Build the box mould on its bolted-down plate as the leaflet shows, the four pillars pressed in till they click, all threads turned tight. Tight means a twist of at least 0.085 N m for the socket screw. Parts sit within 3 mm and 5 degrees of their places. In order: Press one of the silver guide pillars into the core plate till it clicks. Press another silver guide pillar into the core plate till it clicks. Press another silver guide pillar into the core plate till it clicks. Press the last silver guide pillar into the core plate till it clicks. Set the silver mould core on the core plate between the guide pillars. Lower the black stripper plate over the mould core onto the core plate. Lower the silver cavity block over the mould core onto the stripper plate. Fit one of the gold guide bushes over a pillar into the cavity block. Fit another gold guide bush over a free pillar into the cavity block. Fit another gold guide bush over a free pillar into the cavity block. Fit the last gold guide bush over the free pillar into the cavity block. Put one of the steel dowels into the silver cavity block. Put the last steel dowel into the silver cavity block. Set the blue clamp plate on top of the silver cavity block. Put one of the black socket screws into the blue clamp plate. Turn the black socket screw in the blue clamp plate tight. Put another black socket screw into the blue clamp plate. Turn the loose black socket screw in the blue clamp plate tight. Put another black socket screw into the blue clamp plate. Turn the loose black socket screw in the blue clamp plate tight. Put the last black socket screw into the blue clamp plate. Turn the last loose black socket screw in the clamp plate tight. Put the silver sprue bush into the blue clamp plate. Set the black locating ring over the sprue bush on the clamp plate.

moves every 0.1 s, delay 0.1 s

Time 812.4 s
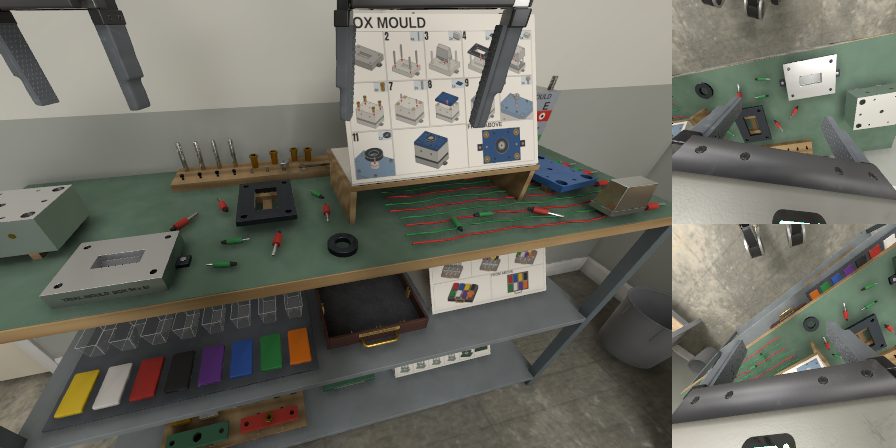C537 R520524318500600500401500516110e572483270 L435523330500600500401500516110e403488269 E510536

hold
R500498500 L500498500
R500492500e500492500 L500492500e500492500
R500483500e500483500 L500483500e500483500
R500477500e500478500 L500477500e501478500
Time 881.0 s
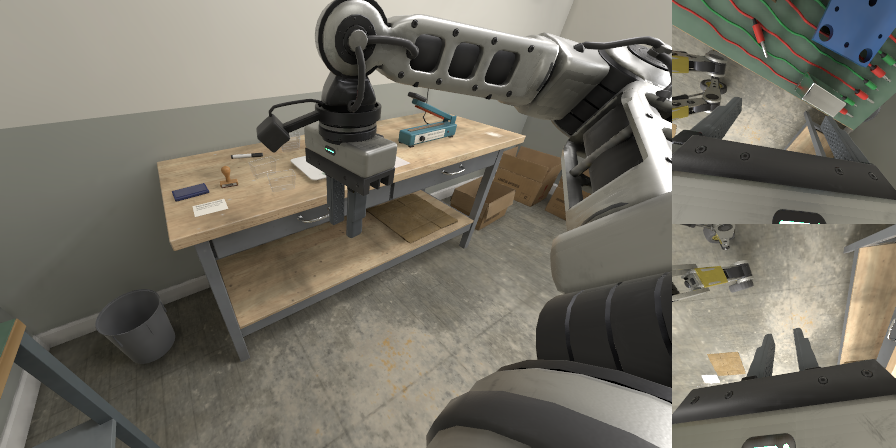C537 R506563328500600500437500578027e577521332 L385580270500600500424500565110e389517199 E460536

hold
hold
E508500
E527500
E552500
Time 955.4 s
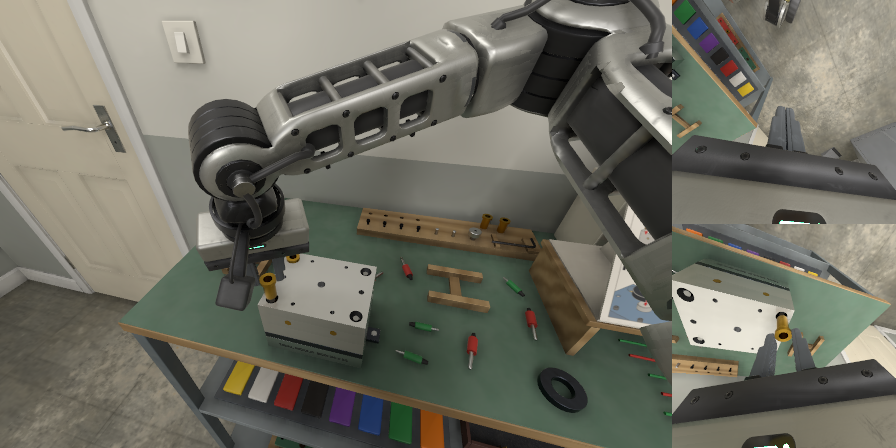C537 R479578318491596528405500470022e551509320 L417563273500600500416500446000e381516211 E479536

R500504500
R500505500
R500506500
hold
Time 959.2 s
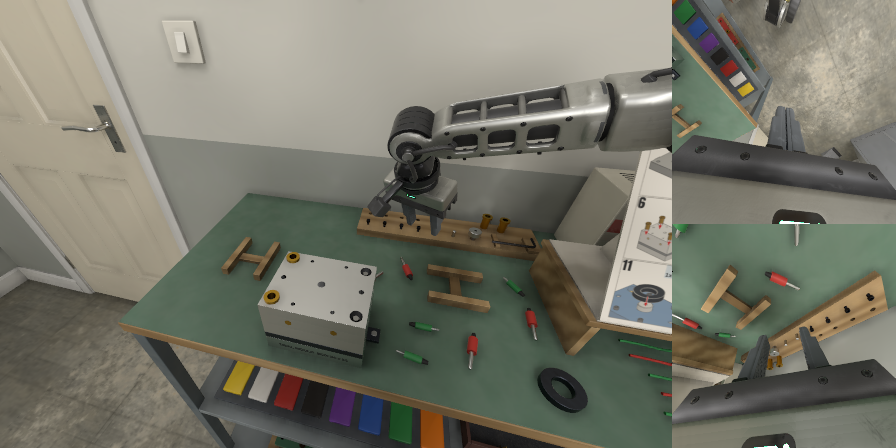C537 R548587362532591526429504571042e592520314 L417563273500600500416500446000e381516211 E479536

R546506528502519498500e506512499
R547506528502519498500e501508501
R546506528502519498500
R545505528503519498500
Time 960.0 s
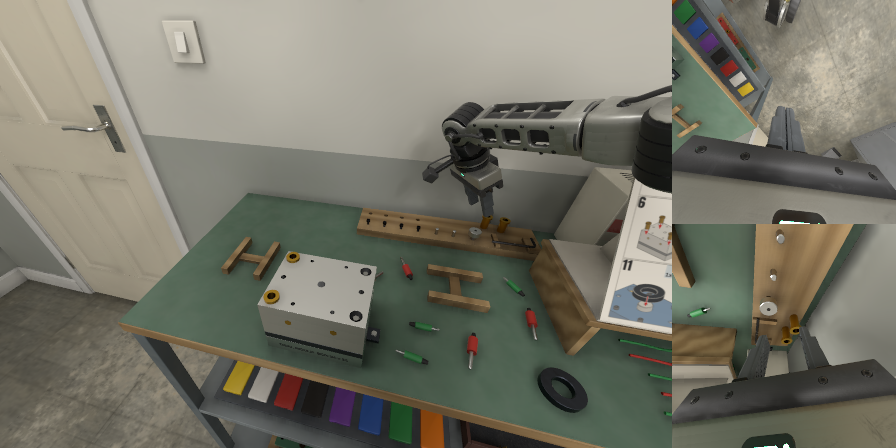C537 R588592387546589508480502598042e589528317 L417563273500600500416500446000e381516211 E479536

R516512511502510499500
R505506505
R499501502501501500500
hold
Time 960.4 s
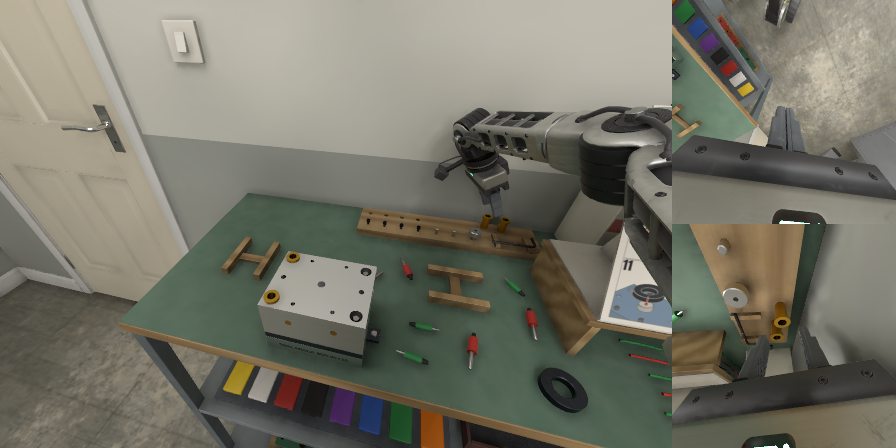C537 R597596392548588502496500600042e582534321 L417563273500600500416500446000e381516211 E479536

hold
hold
hold
R501511500
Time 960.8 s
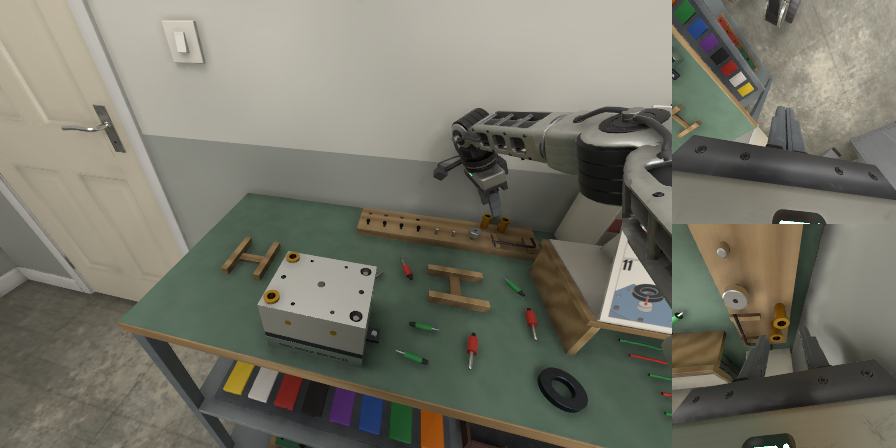C537 R596596393548588502496500600042e582534322 L417563273500600500416500446000e381516211 E479536

R501520500
R500517500
R499507501
hold
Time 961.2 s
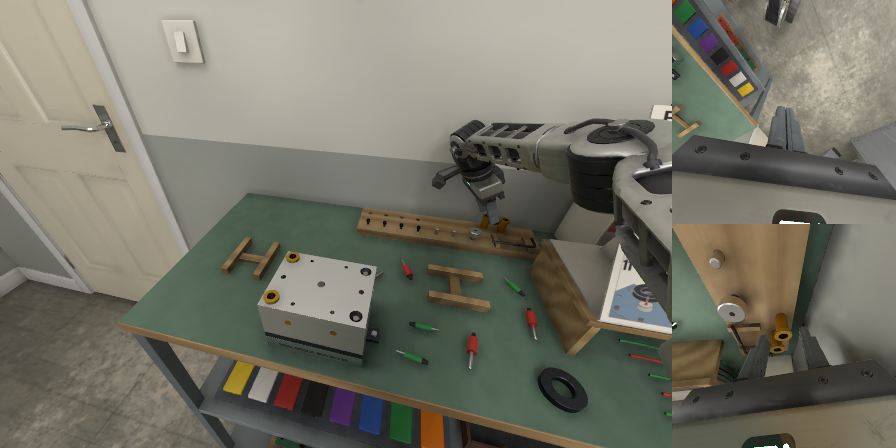C537 R597602392548588502496500600042e581537322 L417563273500600500416500446000e381516211 E479536

hold
hold
R501500500500500500460
R500500500500500500460
R500500500500500500460
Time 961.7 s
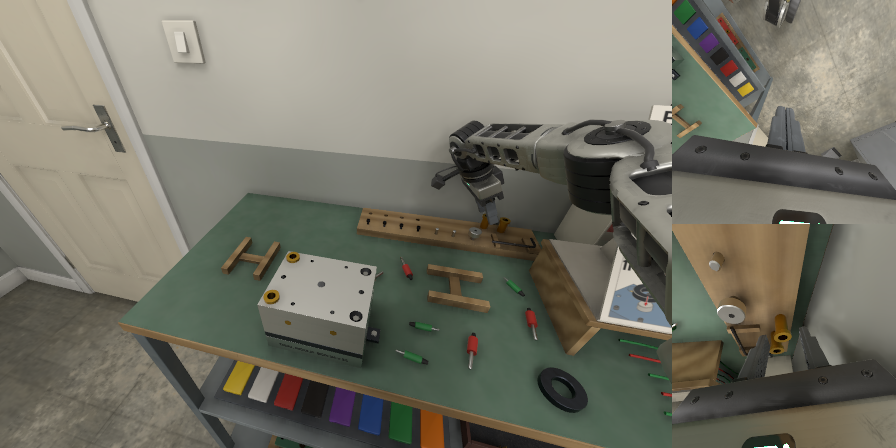C537 R596602393548588502496500600042e580537322 L417563273500600500416500446000e381516211 E479536

hold
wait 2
R500497500
R499491499500499500500
R495480496500495500500
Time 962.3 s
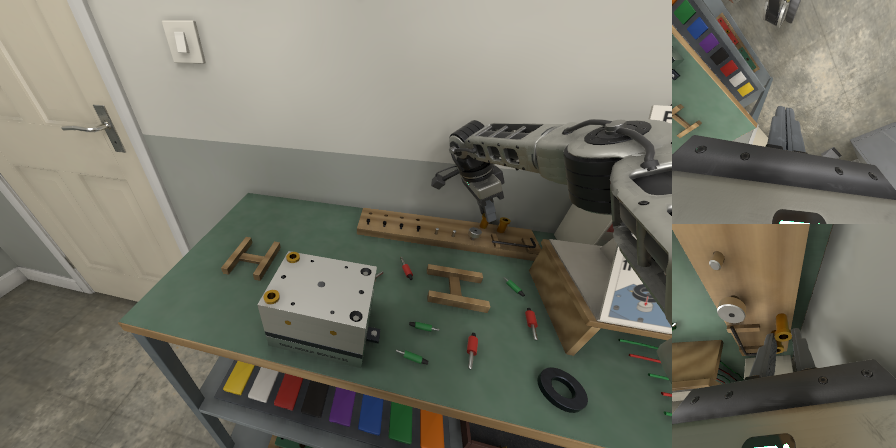C537 R596602393548588502496500600022e581537322 L417563273500600500416500446000e381516211 E479536

R488472491500490500500
R476475482500487500500
R464484474500486500500e524480484
R458489469499486500500e518485487
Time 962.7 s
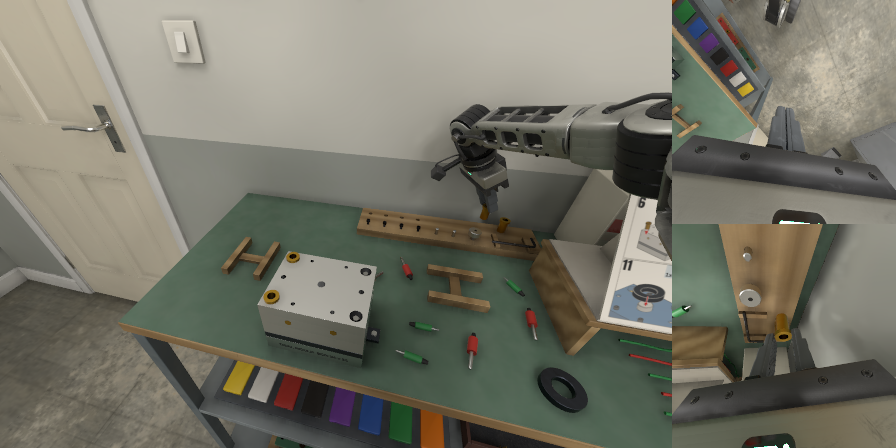C537 R591592389547588509483499599022e589529318 L417563273500600500416500446000e381516211 E479536

R457491468499486500500e514490489
R457491468499486500500e509491492
R456491468499486500500e504491495
R455490468499486500500
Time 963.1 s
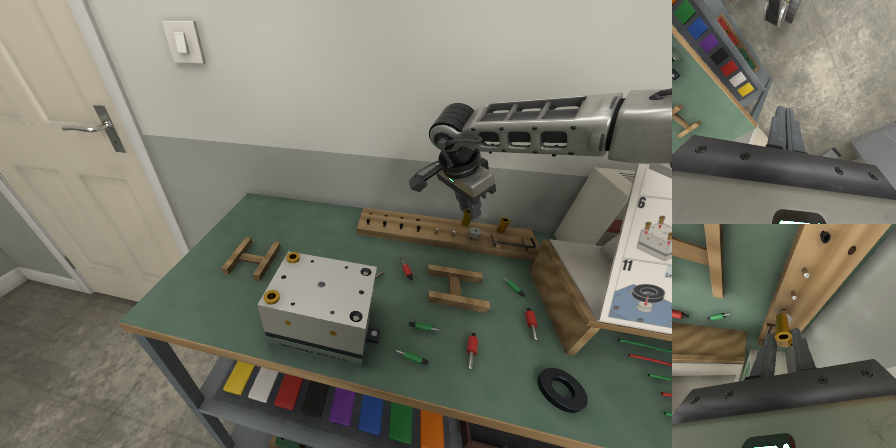C537 R573588375545588519462499593022e596524313 L417563273500600500416500446000e381516211 E479536

R455490468499485500500
R456491469499485500500
R456491469500486500500
R455491468499486500500e485488506
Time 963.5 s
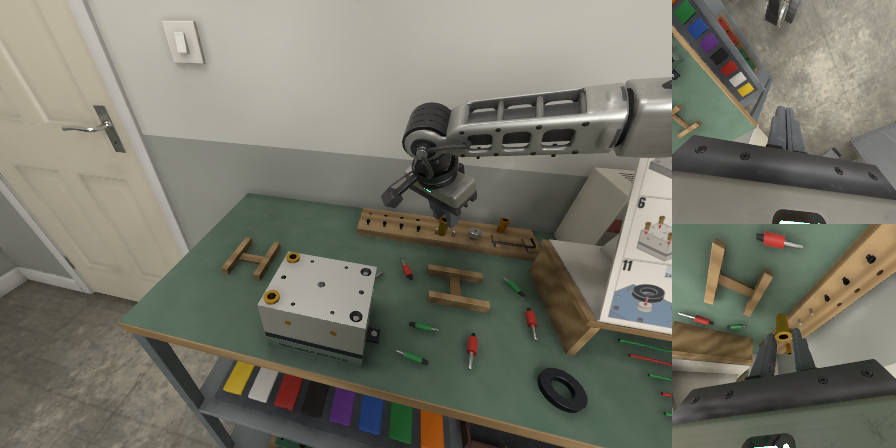C537 R555584361540587528443500582022e595521312 L417563273500600500416500446000e381516211 E479536

R455490468499485500500e481486507
R456490468499485500500e478487508
R456491468500486501500e475487508
R456491468500486501500
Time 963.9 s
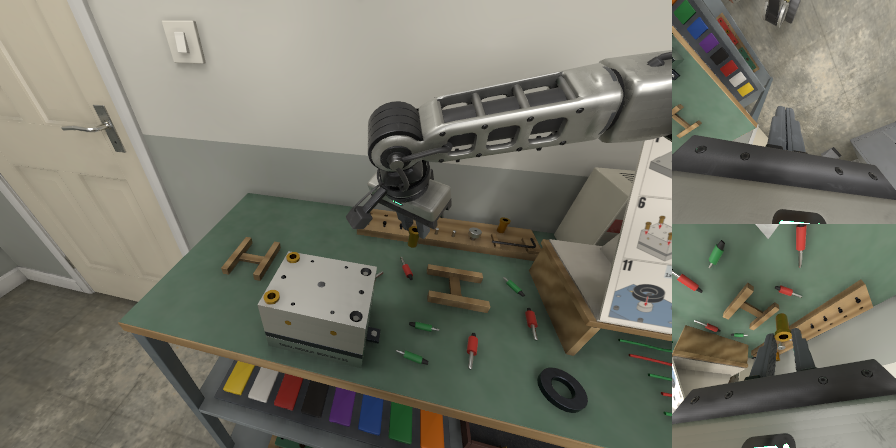C537 R538580349534587535429500570022e587515315 L417563273500600500416500446000e381516211 E479536

R457491469499486500500
R465498475499487500500
R475505482499489500500
R486506491500493500500
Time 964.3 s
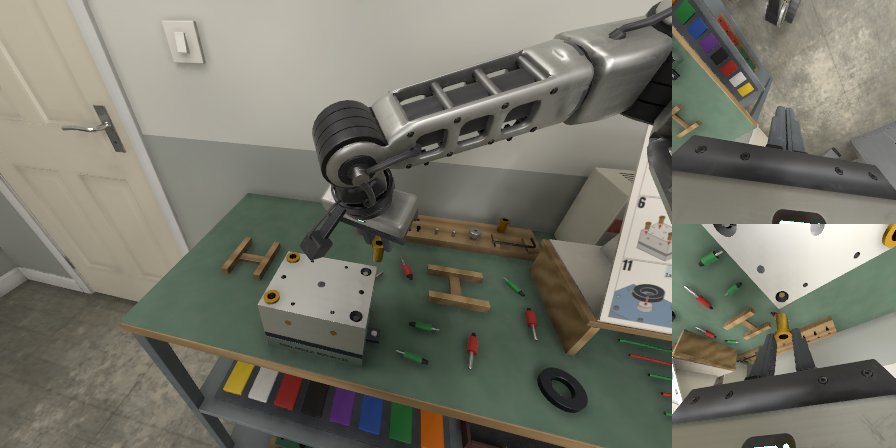C537 R519576334525588541415500552022e575511318 L417563273500600500416500446000e381516211 E479536

hold
hold
R501500500
hold
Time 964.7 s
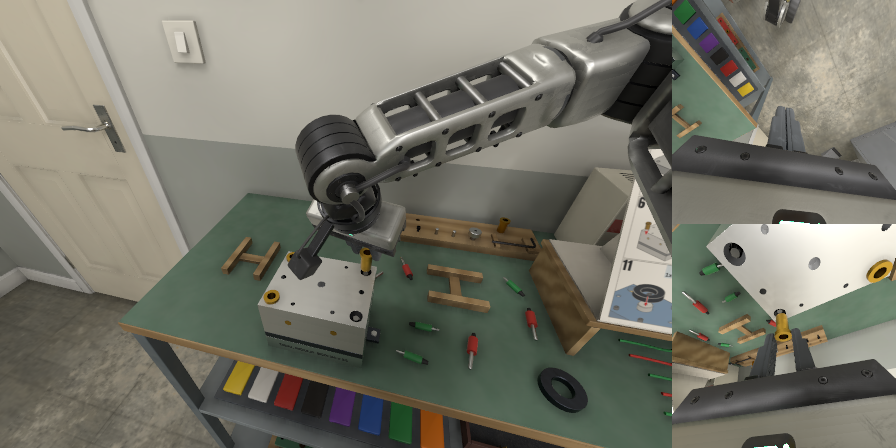C537 R515578332523588543411500546022e572511319 L417563273500600500416500446000e381516211 E479536

hold
R500501500
R500503500
R500505500
R500505500
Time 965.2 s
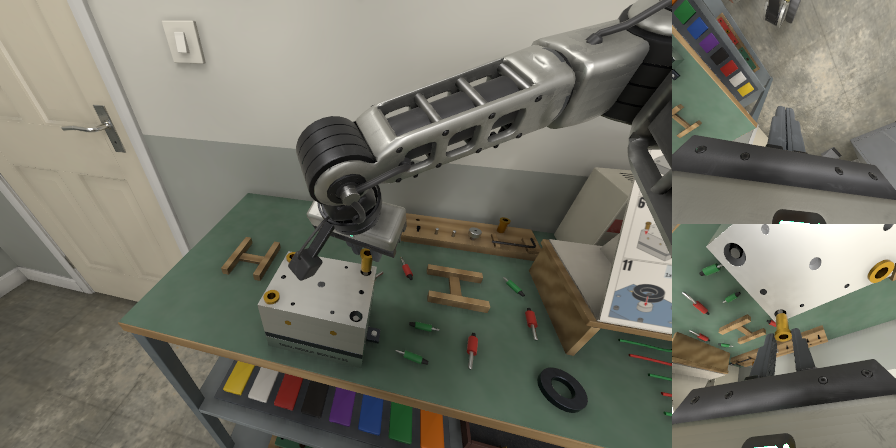C537 R516578332523588543412500547022e572511319 L417563273500600500416500446000e381516211 E479536

R500505500
R500505500
R500505500
R501505500
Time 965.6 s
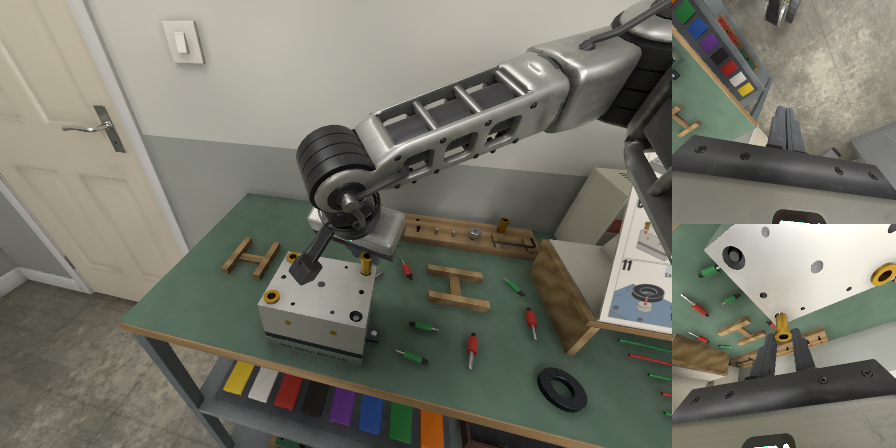C537 R515580332523587543412500547022e571512320 L417563273500600500416500446000e381516211 E479536

hold
hold
R501501501
R501499501
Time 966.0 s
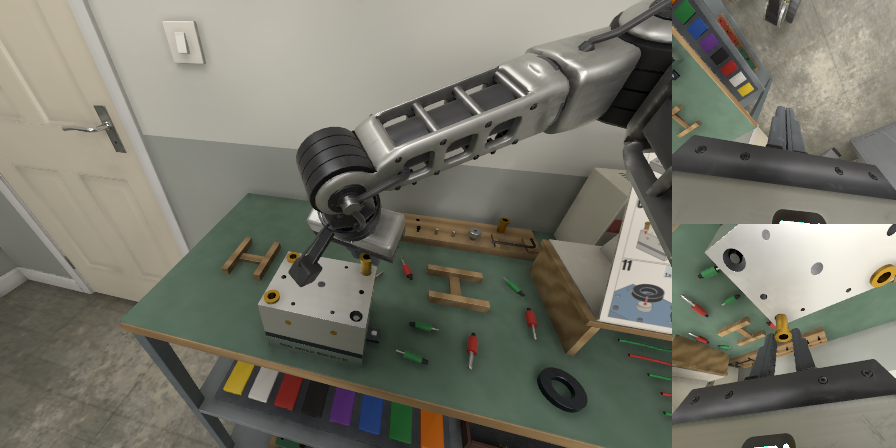C537 R515580332522587543411500546022e571512320 L417563273500600500416500446000e381516211 E479536

R501496501499500500500
R501494500
hold
hold
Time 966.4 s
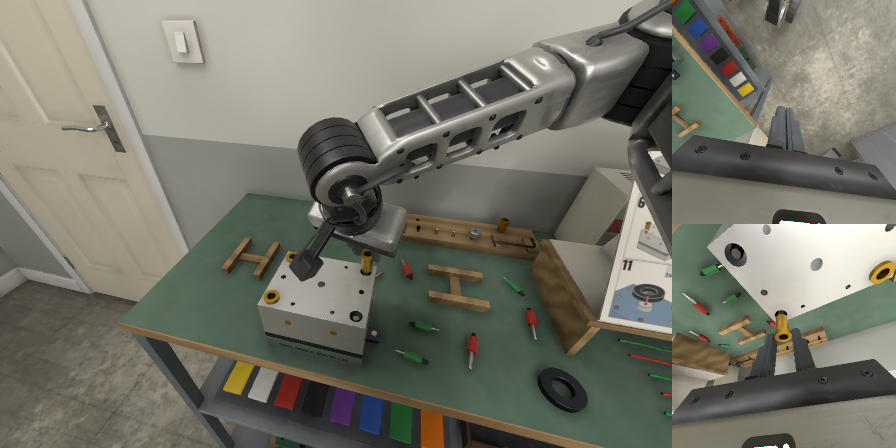C537 R516578332522588542411500546022e572511319 L417563273500600500416500446000e381516211 E479536

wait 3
R499500500499500500500
R499501500498500501500
R499503499498500501500
R500504499
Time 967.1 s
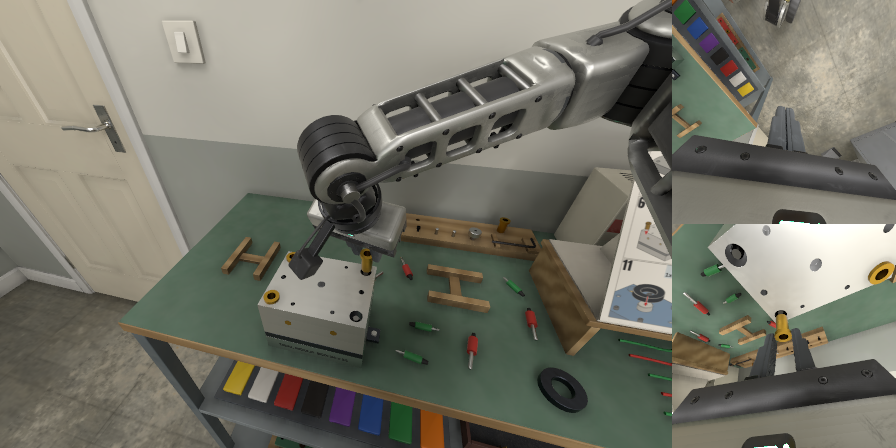C537 R515578331522588541411500546022e572512319 L417563273500600500416500446000e381516211 E479536

R500505500
R500506500
R500504500
hold
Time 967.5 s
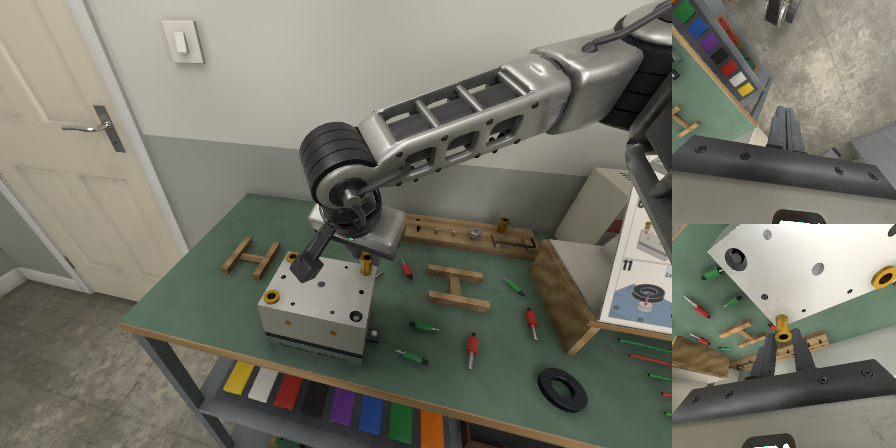C537 R516580331522589540411501546022e572513320 L417563273500600500416500446000e381516211 E479536

hold
R500505500
R500509500
R500511500
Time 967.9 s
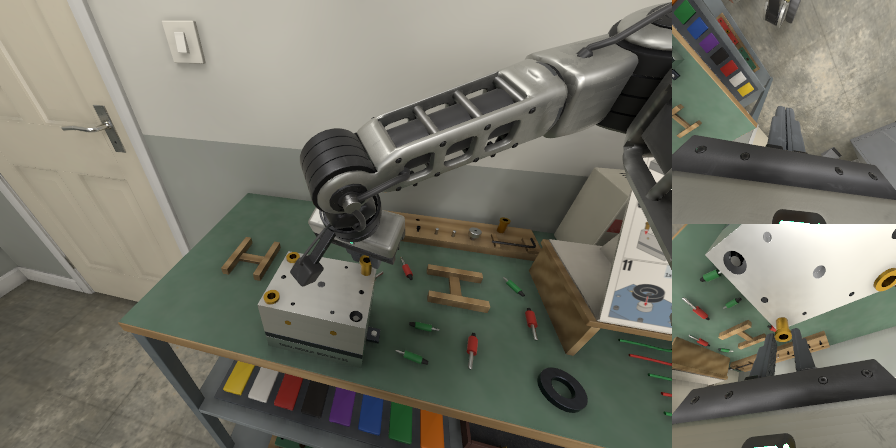C537 R515582331522589540411500546022e572513320 L417563273500600500416500446000e381516211 E479536

R500511500e497503502
R500508500e497500501
R500505500
hold
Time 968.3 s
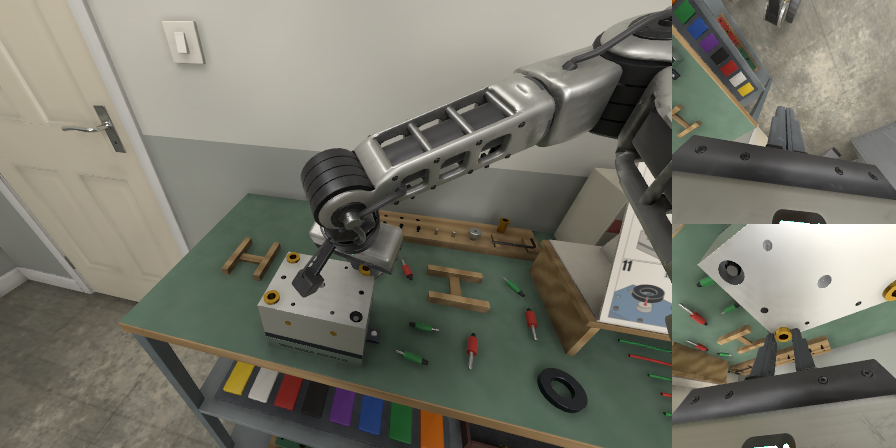C537 R515586331522589540411501546022e571515321 L417563273500600500416500446000e381516211 E479536

hold
hold
R500500500500500500516
hold
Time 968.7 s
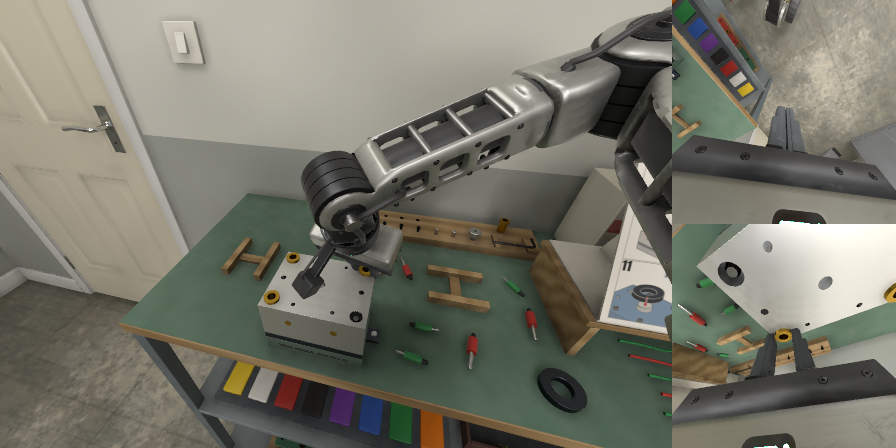C537 R515587331522589540411501546025e571515321 L417563273500600500416500446000e381516211 E479536

hold
hold
R500498500
R500494500
R504486503500503499500
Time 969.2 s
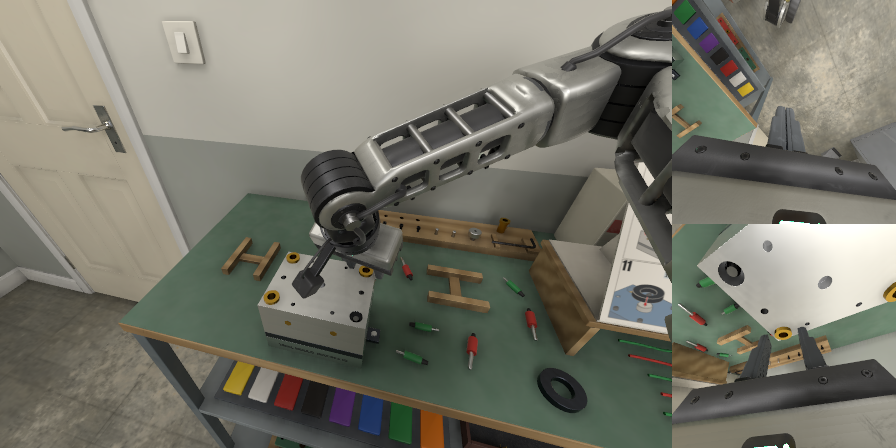C537 R515586331522589540411501546038e571515321 L417563273500600500416500446000e381516211 E479536

R513478507501509498500
R525481515502513497504
R538494524503514496500
R546505529503514495500
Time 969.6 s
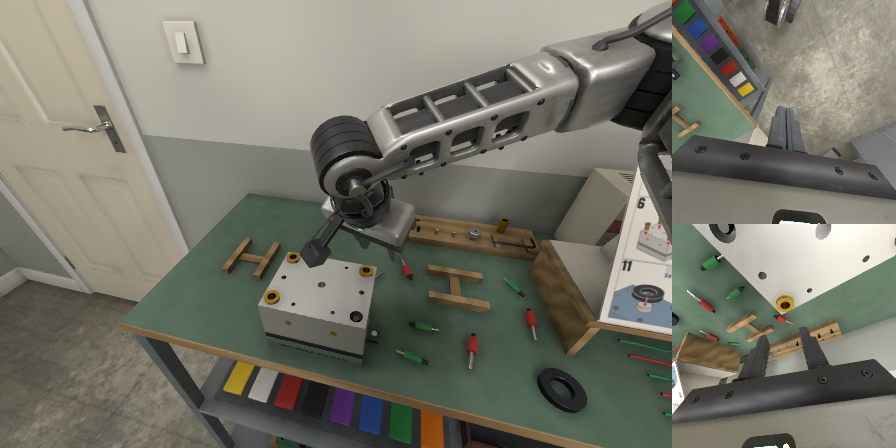C537 R523579336530587539418502558042e575512319 L417563273500600500416500446000e381516211 E479536

R549508530503515495500
R548508530503515496500e524509492
R548509530503514496500e520507492
R548508530503514496500
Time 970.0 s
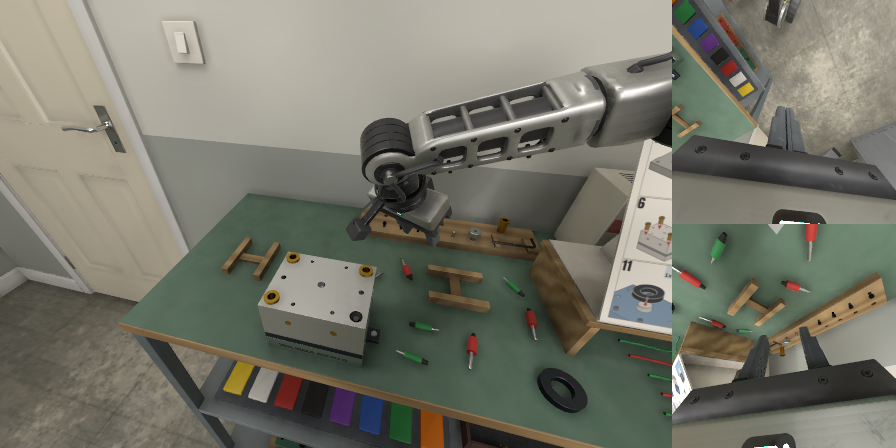C537 R543582349543584534433504574042e586516316 L417563273500600500416500446000e381516211 E479536

R548508529503514496500
R548508529502514496500
R548508529503514496500
R548508530503514495500
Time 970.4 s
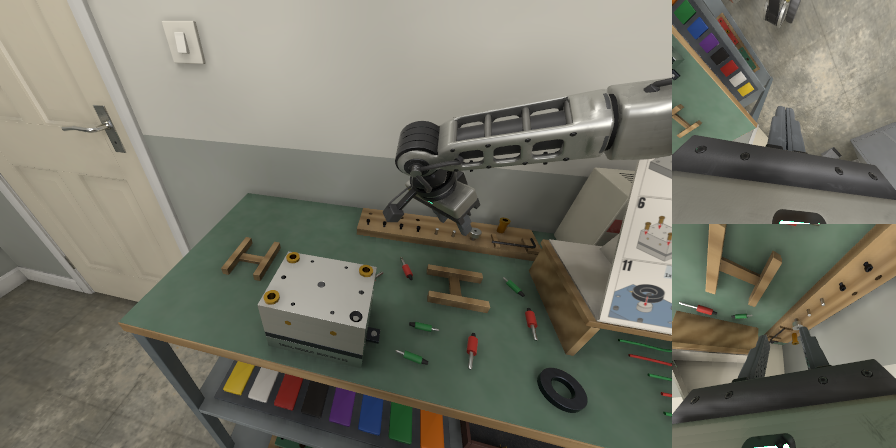C537 R564586362554580526451505587042e593520314 L417563273500600500416500446000e381516211 E479536

R547508530503514495500e503513501
R547508530503514496500
R547508529503514496500
R546508530503514496500e491515508
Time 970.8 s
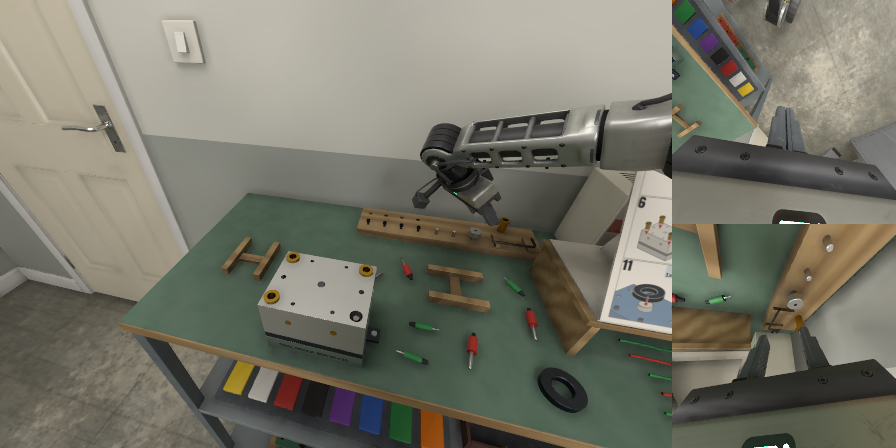C537 R584589375564575516471504596042e595525314 L417563273500600500416500446000e381516211 E479536

R545508530503514496500e486519511
R540511525503513496500
R530514519503511496500
R517512512502507497500
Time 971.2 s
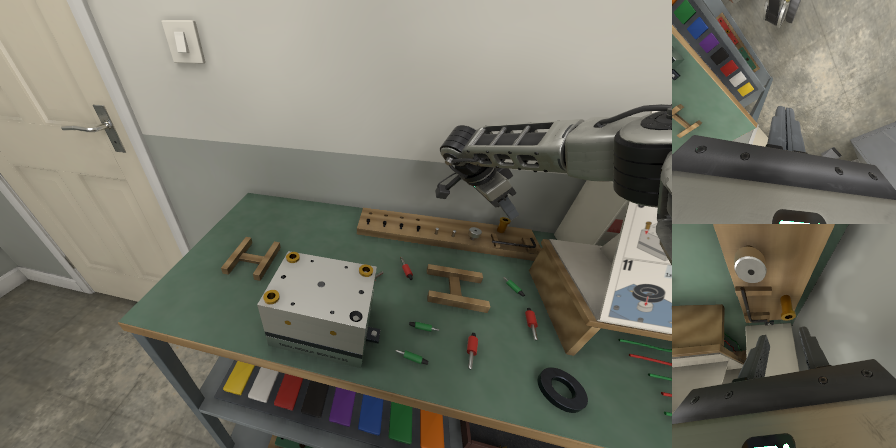C537 R603594387570571505491501600042e589532318 L417563273500600500416500446000e381516211 E479536

R505507506
R499502503501500500500
hold
R499500500
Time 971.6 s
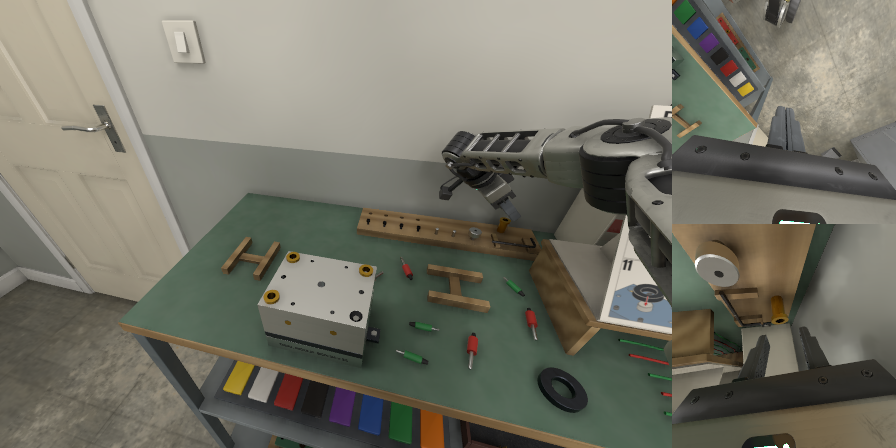C537 R606596389572569503496500600042e584536321 L417563273500600500416500446000e381516211 E479536

hold
hold
hold
R500511500
R499520499
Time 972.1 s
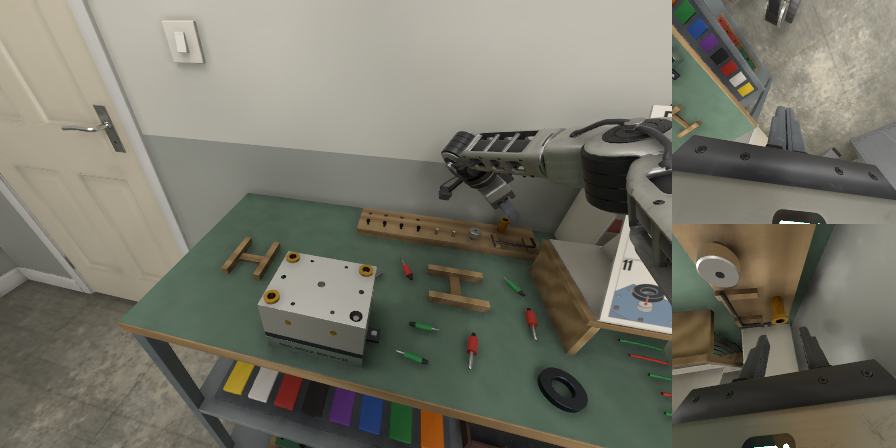C537 R606596389572569503496500600042e584536321 L417563273500600500416500446000e381516211 E479536

R499517499
hold
hold
R500500500500500500460
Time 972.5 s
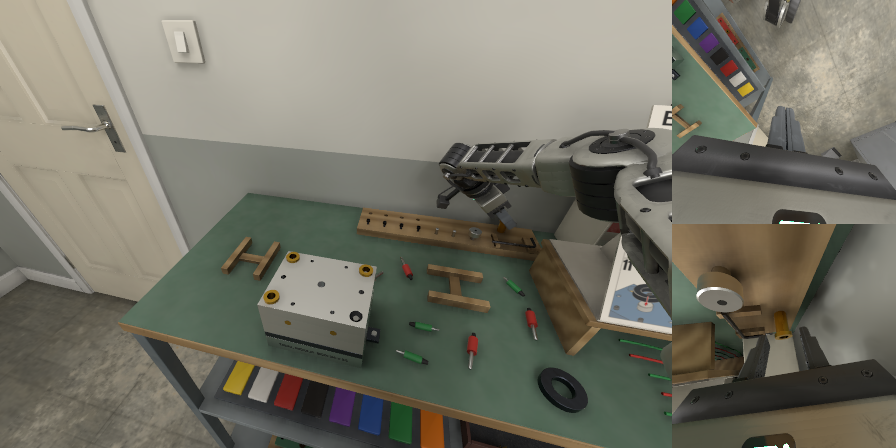C537 R605602389572569503496500600042e583539321 L417563273500600500416500446000e381516211 E479536

R500501500500500500460
R500500500500500500460
R500500500500500500490
R500500500500500500490
R500500500500500500490
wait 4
R500496500
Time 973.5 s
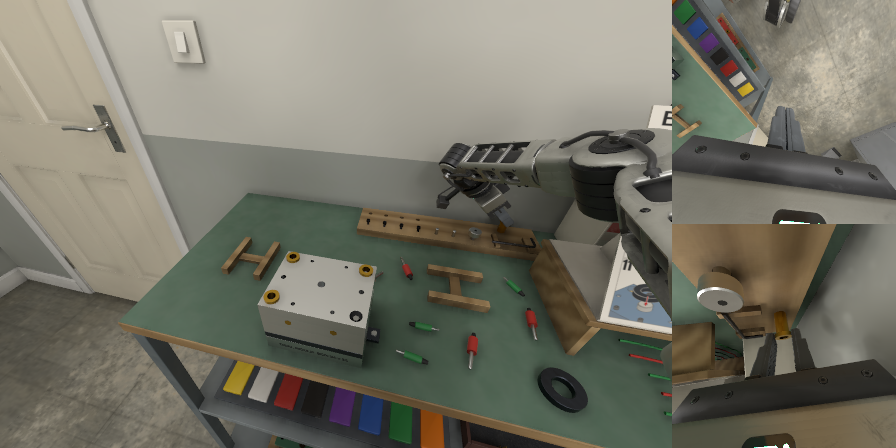C537 R605602389572569503496500600022e583539321 L417563273500600500416500446000e381516211 E479536

R500490500
R499477500500497500500
R496466498500494500500
R483465491500492500500
